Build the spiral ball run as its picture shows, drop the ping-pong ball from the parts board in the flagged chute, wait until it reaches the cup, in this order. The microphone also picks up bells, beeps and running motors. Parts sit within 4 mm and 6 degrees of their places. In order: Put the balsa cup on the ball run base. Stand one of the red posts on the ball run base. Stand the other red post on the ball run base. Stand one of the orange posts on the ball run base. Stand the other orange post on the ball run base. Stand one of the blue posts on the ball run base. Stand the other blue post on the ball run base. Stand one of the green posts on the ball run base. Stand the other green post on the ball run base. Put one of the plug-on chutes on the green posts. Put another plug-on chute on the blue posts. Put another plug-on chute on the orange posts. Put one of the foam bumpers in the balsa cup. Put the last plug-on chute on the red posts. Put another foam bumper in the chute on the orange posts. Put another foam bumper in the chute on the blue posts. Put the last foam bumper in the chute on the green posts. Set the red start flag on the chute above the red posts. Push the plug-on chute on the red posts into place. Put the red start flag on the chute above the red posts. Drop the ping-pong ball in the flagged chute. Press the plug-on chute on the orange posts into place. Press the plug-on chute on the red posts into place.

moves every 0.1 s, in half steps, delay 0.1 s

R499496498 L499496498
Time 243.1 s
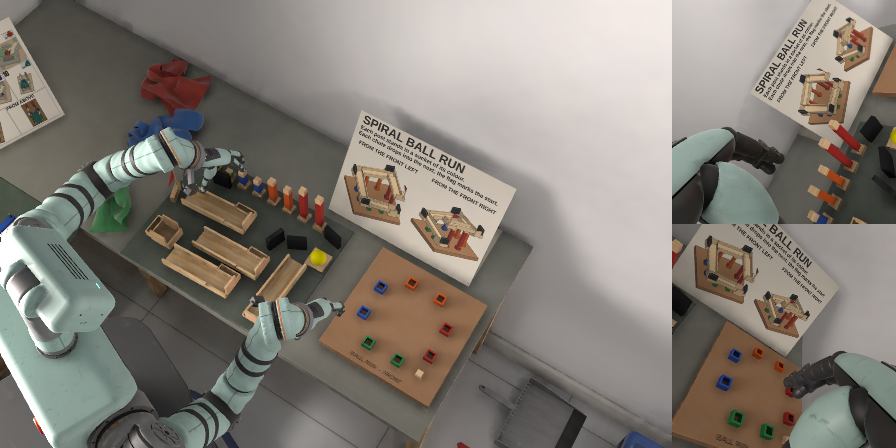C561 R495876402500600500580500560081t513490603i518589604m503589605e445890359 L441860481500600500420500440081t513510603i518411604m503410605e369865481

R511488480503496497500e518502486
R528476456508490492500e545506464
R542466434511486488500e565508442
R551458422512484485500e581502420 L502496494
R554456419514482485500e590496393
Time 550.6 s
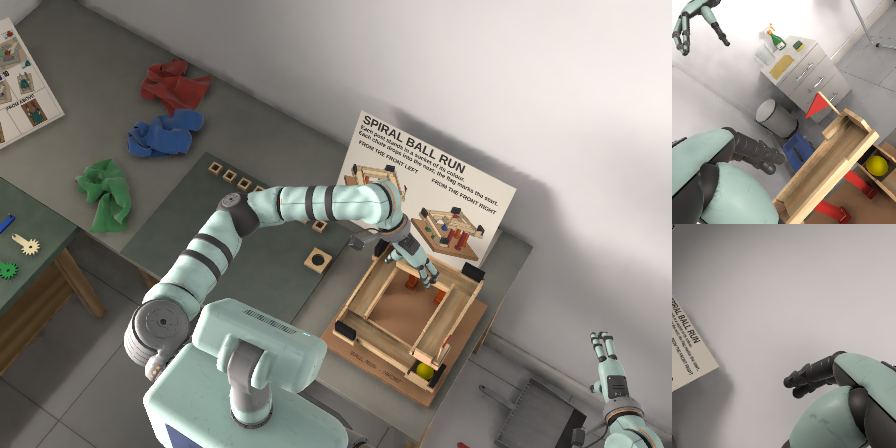C561 R624840369501582558502442582081t513490603i518589604m503590605e586853276 L542860425499600500415499553081t513510603i518412605m504411605e454836443

hold
hold
hold
hold
hold
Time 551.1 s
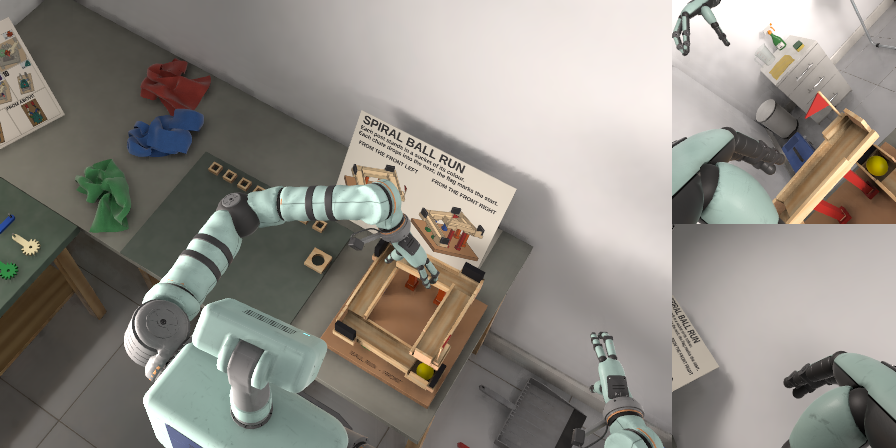C561 R624840369501582558502442582081t513490603i518589604m503590605e586853276 L542860425499600500415499553081t513510603i518412605m504411605e454836443

hold
hold
hold
hold
hold
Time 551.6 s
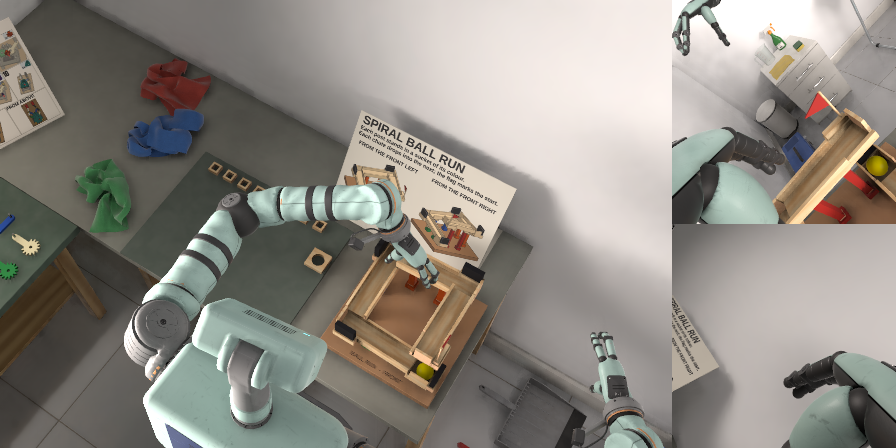C561 R624840369501582558502442582081t513490603i518589604m503590605e586853276 L542860425499600500415499553081t513510603i518412605m504411605e454836443

hold
hold
hold
hold
hold
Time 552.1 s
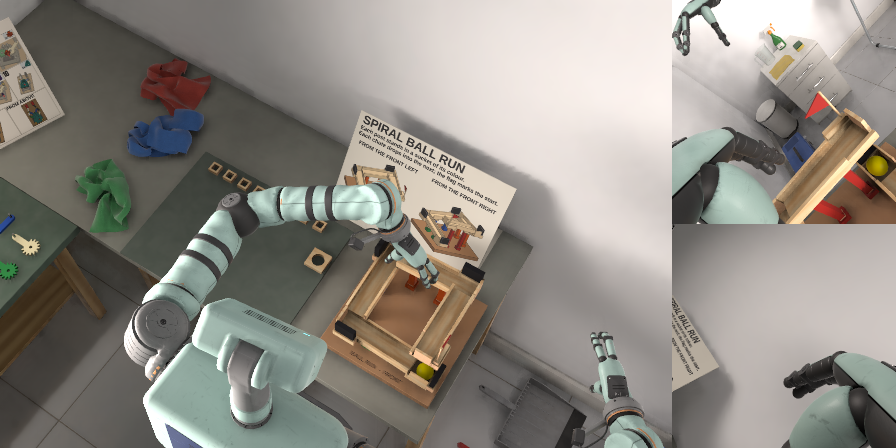C561 R624840369501582558502442582081t513490603i518589604m503590605e586853276 L542860425499600500415499553081t513510603i518412605m504411605e454836443

hold
hold
hold
hold
hold
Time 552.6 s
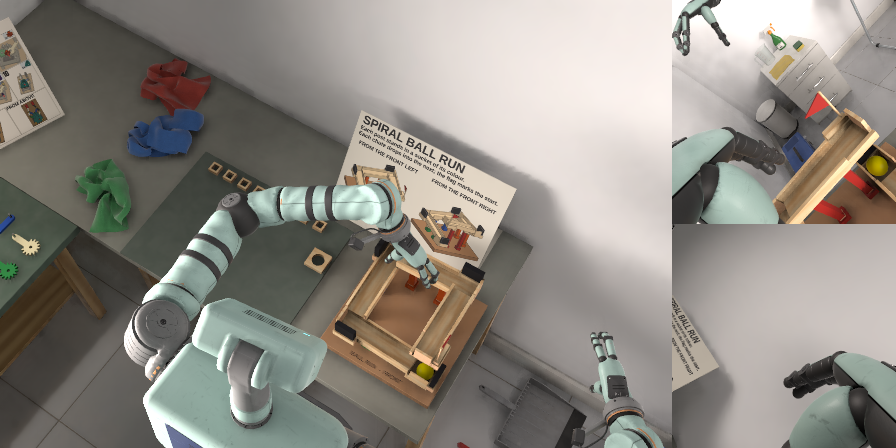C561 R624840369501582558502442582081t513490603i518589604m503590605e586853276 L542860425499600500415499553081t513510603i518412605m504411605e454836443

hold
hold
hold
hold
hold
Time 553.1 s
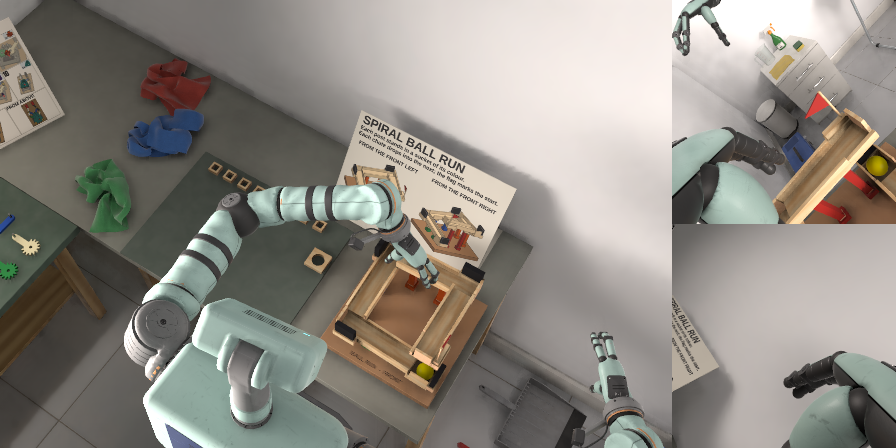C561 R624840369501582558502442582081t513490603i518589604m503590605e586853276 L542860425499600500415499553081t513510603i518412605m504411605e454836443

hold
hold
hold
hold
hold
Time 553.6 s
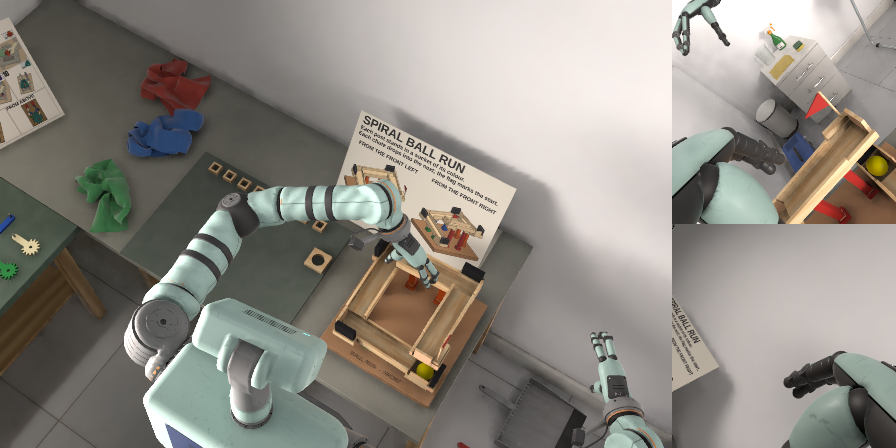C561 R624840369501582558502442582081t513490603i518589604m503590605e586853276 L542860425499600500415499553081t513510603i518412605m504411605e454836443

hold
hold
hold
hold
hold
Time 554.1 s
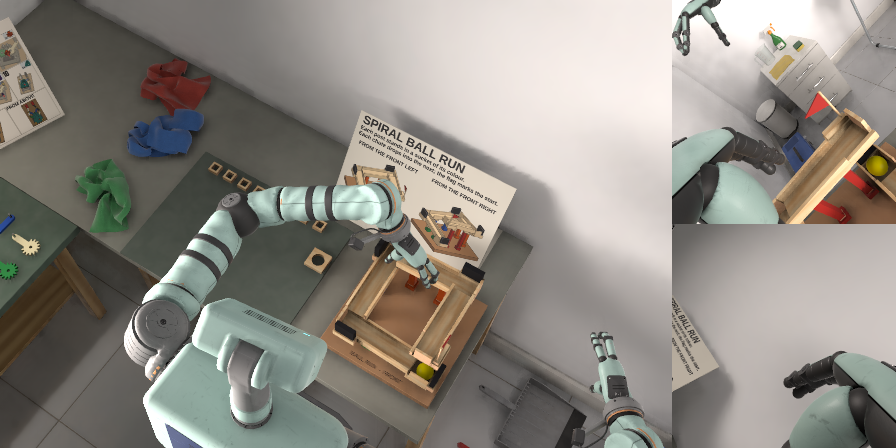C561 R624840369501582558502442582081t513490603i518589604m503590605e586853276 L542860425499600500415499553081t513510603i518412605m504411605e454836443

hold
hold
hold
hold
hold
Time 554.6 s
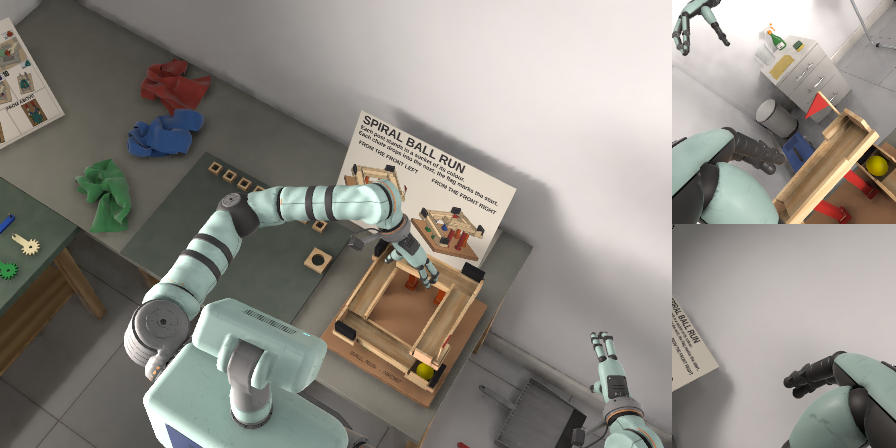C561 R624840369501582558502442582081t513490603i518589604m503590605e586853276 L542860425499600500415499553081t513510603i518412605m504411605e454836443

hold
hold
hold
hold
hold
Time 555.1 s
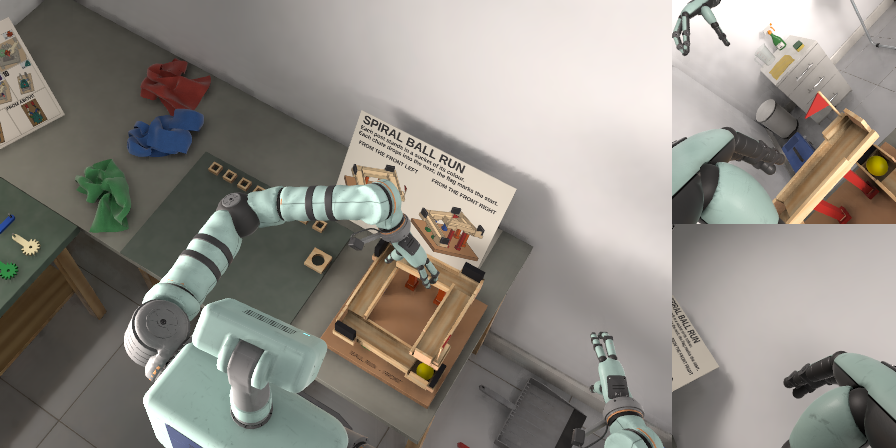C561 R624840369501582558502442582081t513490603i518589604m503590605e586853276 L542860425499600500415499553081t513510603i518412605m504411605e454836443

hold
hold
hold
hold
hold
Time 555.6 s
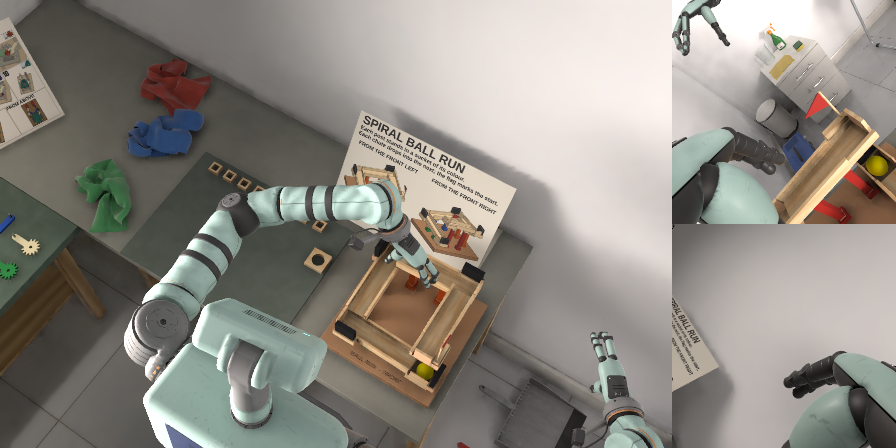C561 R624840369501582558502442582081t513490603i518589604m503590605e586853276 L542860425499600500415499553081t513510603i518412605m504411605e454836443

done
